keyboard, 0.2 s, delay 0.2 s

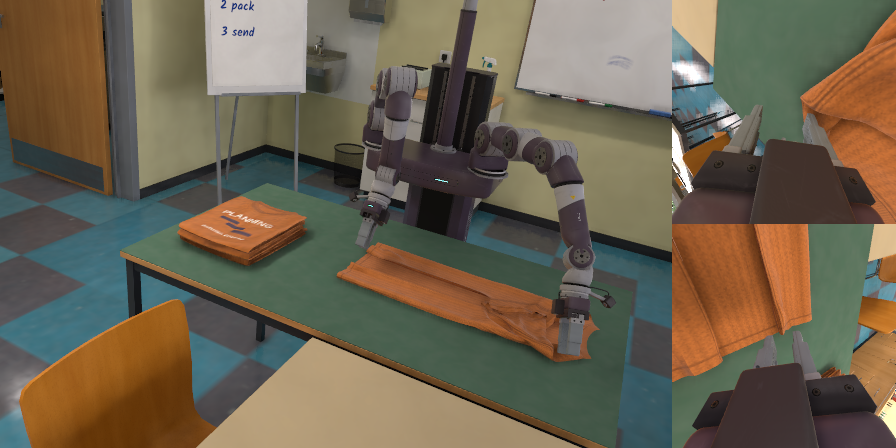R 155 744 1540, -27 83 -49, -39 -56 -73, 26. L 637 777 1129, -9 83 -55, 14 55 82, 60. Base. Camera 820, 4 41 91, 99 -10 0

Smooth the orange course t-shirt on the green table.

-
